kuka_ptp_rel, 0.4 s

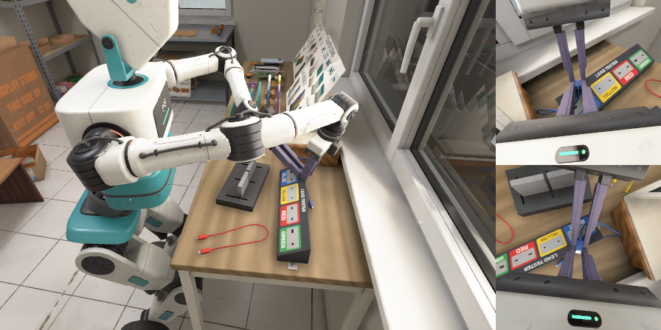R joints 101 3 -110 40 -54 90 -104, 564 -42 76, -19 17 -97, 67 75 0, 17. L joints 93 36 -107 116 -151 39 73, 542 -22 77, 62 -57 -54, -67 -74 1, 16. Torso joints 224. Base. Camera 337 -744 657, 4 79 -61, 100 -6 0

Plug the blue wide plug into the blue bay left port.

R: PTP_REL {A1 0.15, A2 0.40, A3 -0.04, A4 0.46, A5 -0.09, A6 -0.36, A7 0.47}
R: GRIP(32.8)
L: GRIP(0.0)
